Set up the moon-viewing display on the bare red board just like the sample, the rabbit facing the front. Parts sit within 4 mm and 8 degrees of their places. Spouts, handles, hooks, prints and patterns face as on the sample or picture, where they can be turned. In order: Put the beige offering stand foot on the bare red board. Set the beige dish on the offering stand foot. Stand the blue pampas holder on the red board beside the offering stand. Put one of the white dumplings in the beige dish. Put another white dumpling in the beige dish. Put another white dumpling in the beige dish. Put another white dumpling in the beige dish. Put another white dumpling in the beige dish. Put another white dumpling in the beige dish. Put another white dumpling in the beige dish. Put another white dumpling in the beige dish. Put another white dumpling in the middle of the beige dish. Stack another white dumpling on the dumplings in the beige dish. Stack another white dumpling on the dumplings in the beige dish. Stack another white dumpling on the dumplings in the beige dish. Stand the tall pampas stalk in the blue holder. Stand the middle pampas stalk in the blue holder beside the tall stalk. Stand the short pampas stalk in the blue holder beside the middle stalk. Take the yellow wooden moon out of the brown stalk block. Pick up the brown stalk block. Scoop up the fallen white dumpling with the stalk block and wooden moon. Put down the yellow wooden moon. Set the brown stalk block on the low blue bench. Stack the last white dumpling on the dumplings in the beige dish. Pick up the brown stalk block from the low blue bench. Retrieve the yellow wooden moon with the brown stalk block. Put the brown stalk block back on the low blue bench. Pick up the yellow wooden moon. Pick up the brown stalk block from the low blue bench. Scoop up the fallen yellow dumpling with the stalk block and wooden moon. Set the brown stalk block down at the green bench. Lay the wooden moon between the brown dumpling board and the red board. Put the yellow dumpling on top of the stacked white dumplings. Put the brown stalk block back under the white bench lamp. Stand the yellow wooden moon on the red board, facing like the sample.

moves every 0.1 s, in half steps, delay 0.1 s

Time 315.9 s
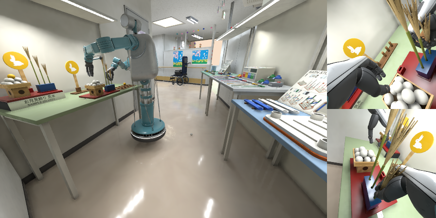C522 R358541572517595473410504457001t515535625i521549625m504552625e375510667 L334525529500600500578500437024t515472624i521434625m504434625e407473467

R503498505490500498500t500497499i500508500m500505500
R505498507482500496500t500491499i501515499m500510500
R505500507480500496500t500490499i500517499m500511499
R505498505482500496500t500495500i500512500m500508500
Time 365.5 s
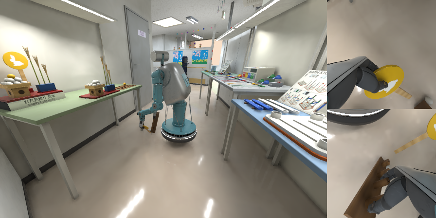C522 R466697675504567574470572437075t514502625i520593626m503591627e518605686 L433694583518575563530434569002t513462624i519444625m503444625e486606535

R480498506
R480498506500498502500
R482498509
R482498507
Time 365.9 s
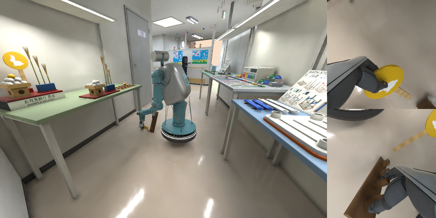C522 R462697677503567574470572437075t514502625i520593626m503591627e515604686 L433694583518575563530434569002t513462624i519444625m503444625e486606535

R480500506
R480500506
R480498506
R482498507
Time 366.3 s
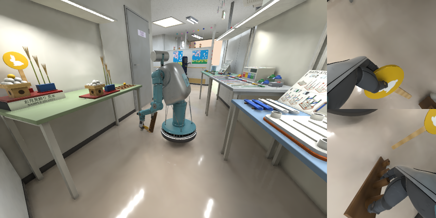C522 R458697678503567574470572437075t514502625i520593626m503591627e512604685 L433694583518575563530434569002t513462624i519444625m503444625e486606535

R482498507
R482498509
R480498506500498502500
R480498506
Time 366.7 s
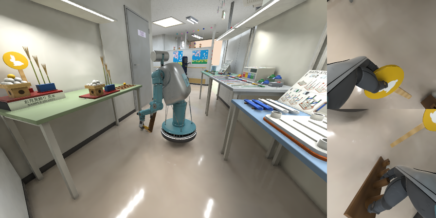C522 R454697680503567574470572437075t514502625i520593626m503591627e508603685 L433694583518575563530434569002t513462624i519444625m503444625e486606535

R480498506
R480498506
R482498507
R482498507t499527499i499487501m502483498
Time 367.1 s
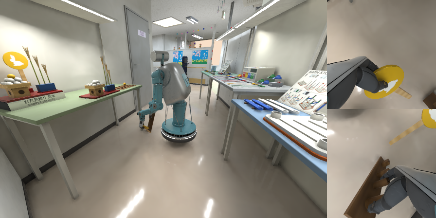C522 R450697681502567574470571437075t514502625i520593626m503591627e505603684 L433694583518575563530434569002t513462624i519444625m503444625e486606535

R480498506
R480500506
R482500507500498500500
R482498507
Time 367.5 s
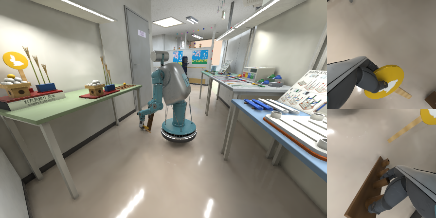C522 R446697683502567574471572437075t513502625i521593626m503591627e502602683 L433694583518575563530434569002t513462624i519444625m503444625e486606535

R487498504
R491498504
R493498503
R494498501 Lt501471486i501520491
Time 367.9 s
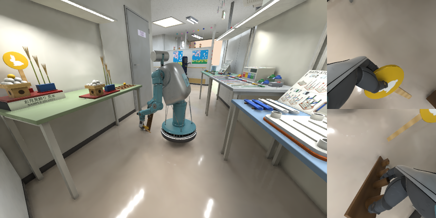C522 R443697684501567575471572436075t513502625i521593626m503591627e499601682 L433694583518575563530434569002t513462624i519444625m503444625e486606535

Rt501527499
hold
R500500500
hold
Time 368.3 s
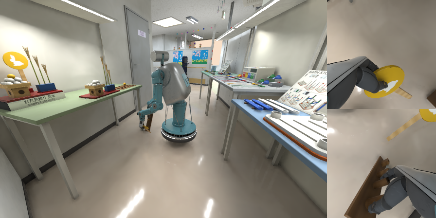C522 R443696684501567575471572437075t513502625i521593626m503591627e498600681 L433694583518575563530434569003t513462624i519444625m503444625e486606535

hold
R505498495t502527499 L500502500
R514496493 L498504498
R527494487 L496508497498500498500
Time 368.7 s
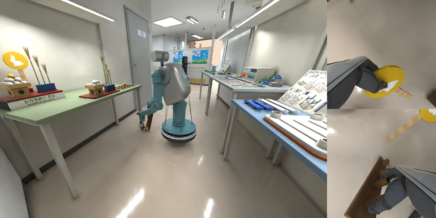C522 R444696684501567574471571436075t514502625i521593626m503591627e498601681 L433695583518575563530434569003t513462624i519444625m503444625e486606535

R536494481498502498500 L495512495499500496500
R548494473 L495516495499500496500
R553492472498500498500 L493518493499498496500
R557490471498500498500e541506518 L493520493497498495500
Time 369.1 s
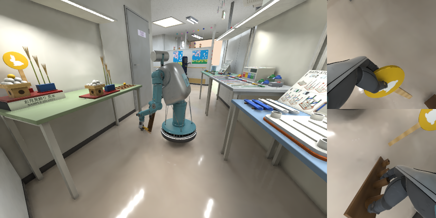C522 R452695679503567574471571436075t515502625i521593626m503591627e506603684 L432698582520575563528434570003t513462624i519444625m503444625e483606536

R557490471497502495500e538504516 L493520493497500495500
R557492473 L495520493497500493500
R555492472 L493520493
R550492473498500498500 L493518493499500496500
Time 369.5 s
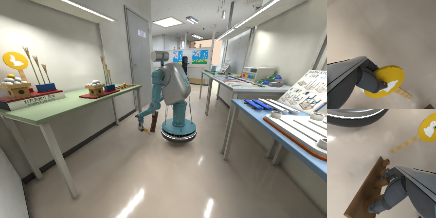C522 R464694673505568573473571435075t515502625i521593626m503591627e515604687 L431702580523575562525434571003t513462624i519444625m503444625e479606539

R542492476 L495514493499500496500
R530494484498500498500 L497510495
R518498489 L498506498498498498500
R509498496 L498504500
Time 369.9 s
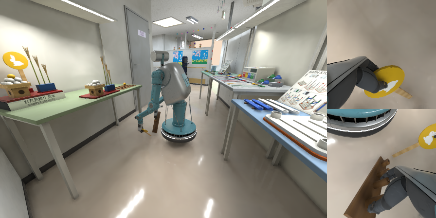C522 R472692669506569573474571435075t515502625i521593626m503591627e521605687 L430705579524575561523434572003t513462624i519444625m503444625e475606541

hold
hold
hold
B503498500
B513493501
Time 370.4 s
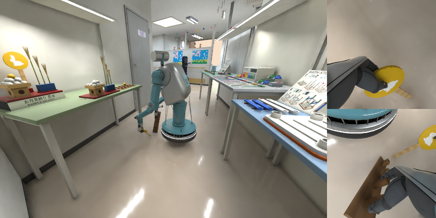C522 R473692669506569573474571435075t515502625i521593626m503591627e522605687 L430705579525575561522434572003t513462624i519444625m503444625e475606542

B526486502
B537479503
L500500500 B545475503
B550473503
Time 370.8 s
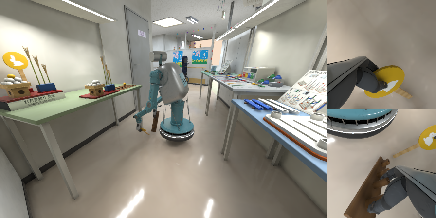C522 R465692677505569573474571435075t515502625i521593626m503591627e514605696 L423705587524575561522434572003t513462624i519444625m503444625e468606550

B550473503
B545475503
B536480503
B525486502
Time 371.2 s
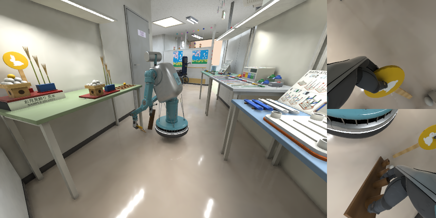C522 R448692695505569573475571434075t515502625i521593626m503591627e497605714 L407705604524575561521435573003t513462624i519444625m503444625e452606568

R500498498 Lt503471487i501519491 B512494501
hold
Rt502528499i498486501
Li503521490m501510495
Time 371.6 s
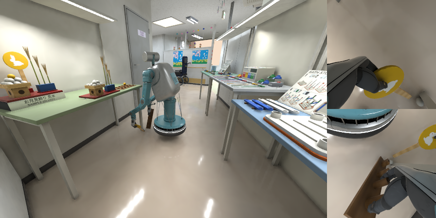C522 R443692700505569573475571434075t515502625i521593626m503591627e491605720 L401705610523575561521435573003t512462624i516444625m503444625e447606573

hold
Li502519491
Lt504470486i499513494m502510495
Li499514494
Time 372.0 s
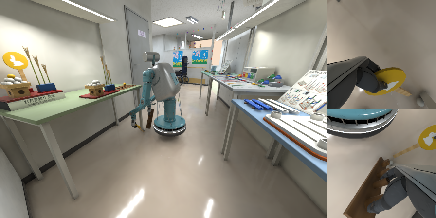C522 R443692700505569573475571434075t516502625i521593626m503591627e492605719 L402705609523575561521434573003t511463624i521446624m502444625e447606573

Li501517492
Li499514493m501512494
Lt506471486i500516493
hold
